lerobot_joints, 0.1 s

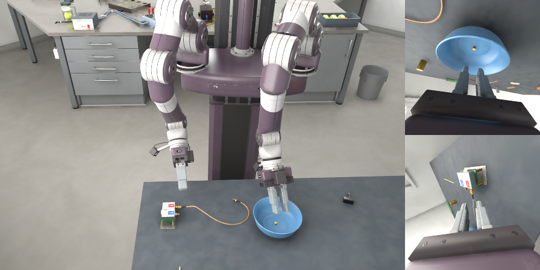R joints 17 49 72 87 -23 -79 -99, 369 -194 74, 78 16 -60, -60 -5 -80, 20. L joints -25 52 42 93 37 -46 7, 455 113 81, 62 19 -76, -30 95 -1, 20. Torso joints 830. Base. Camera 1167 -94 873, -81 -4 -59, -5 100 1
{"right_j1.pos": 16.9, "right_j2.pos": 49.4, "right_j3.pos": 72.1, "right_j4.pos": 87.0, "right_j5.pos": -23.0, "right_j6.pos": -78.7, "right_j7.pos": -99.4, "right_grip.pos": 22, "left_j1.pos": -24.6, "left_j2.pos": 51.9, "left_j3.pos": 42.3, "left_j4.pos": 92.9, "left_j5.pos": 36.9, "left_j6.pos": -45.7, "left_j7.pos": 7.2, "left_grip.pos": 22, "t1.pos": 830.2, "forward.pos": 0.0, "left.pos": 0.0, "turn_left.pos": 0.0}

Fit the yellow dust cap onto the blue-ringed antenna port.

{"right_j1.pos": 16.9, "right_j2.pos": 49.4, "right_j3.pos": 72.0, "right_j4.pos": 87.0, "right_j5.pos": -23.0, "right_j6.pos": -78.6, "right_j7.pos": -99.4, "right_grip.pos": 22, "left_j1.pos": -25.0, "left_j2.pos": 55.6, "left_j3.pos": 41.9, "left_j4.pos": 89.6, "left_j5.pos": 37.2, "left_j6.pos": -45.7, "left_j7.pos": 7.3, "left_grip.pos": 22, "t1.pos": 830.2, "forward.pos": 0.1, "left.pos": 0.1, "turn_left.pos": 0.0}
